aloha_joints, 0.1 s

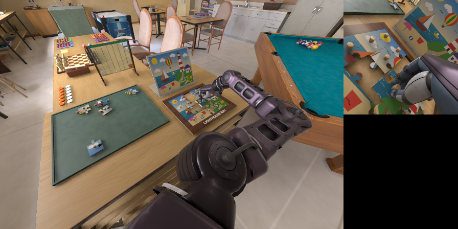R joints 108 129 -103 89 97 -59 -31, 189 -615 61, 0 0 -100, 98 -22 0, 5, tips 13 29 105, 20 48 105, 6 46 106, -9 34 51, -18 33 47. Torso joints 589. Base. Head -60 48. Camera 88 -72 509, 34 -58 -74, -87 -50 0
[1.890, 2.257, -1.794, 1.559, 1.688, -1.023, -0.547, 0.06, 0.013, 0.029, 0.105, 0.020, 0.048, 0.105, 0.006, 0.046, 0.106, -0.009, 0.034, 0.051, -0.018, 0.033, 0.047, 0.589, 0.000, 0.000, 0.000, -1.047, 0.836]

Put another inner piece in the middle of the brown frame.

[1.892, 2.260, -1.801, 1.561, 1.684, -1.016, -0.553, 0.00, 0.013, 0.035, 0.103, 0.019, 0.045, 0.105, 0.005, 0.043, 0.104, -0.009, 0.034, 0.051, -0.018, 0.033, 0.047, 0.589, 0.000, 0.000, 0.000, -1.047, 0.836]
